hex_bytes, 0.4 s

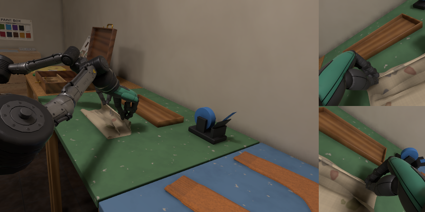R -99 288 738, 0 99 17, 81 -10 57, 0, tips 16 42 125, 24 51 126, 6 51 125, -10 42 56, -22 42 51. L -200 289 892, 16 98 -6, -81 10 -57, 0, tips 16 -39 126, 24 -50 125, 7 -50 126, -10 -42 57, -22 -42 51. Base. Camera 1120, 3 31 95, 100 -8 0

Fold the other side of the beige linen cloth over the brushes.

81C4C17A270A8137E7FFF8128907B17EF7B77DC7F47B77CF800800800800800800819ACD7518CA805815FFF8167667A77E68487DA7F48477DB7F47EC7FA800800800800800800
